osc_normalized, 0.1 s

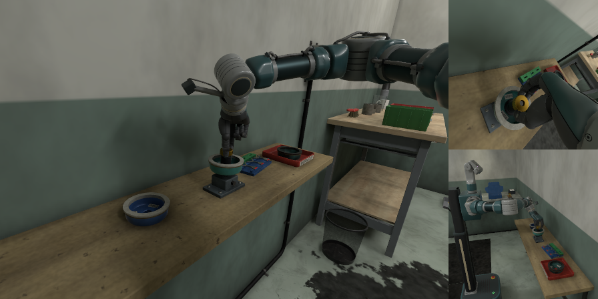R 565 -202 966, 0 0 -100, 59 -80 0, 27, tips 15 25 124, 24 67 125, 6 67 125, -10 43 56, -22 42 51. Base. Camera 166 260 1165, 63 -71 -31, -74 -67 5

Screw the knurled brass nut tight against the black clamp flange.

[0.000, 0.000, 0.000, -0.005, -0.007, -0.333, 0.74, -0.001, -0.006, 0.000, -0.004, 0.008, 0.006, 0.000, 0.000, 0.000, 0.000, 0.000, 0.000, 0.000, 0.000, 0.000, 0.000, 0.000, 0.000]
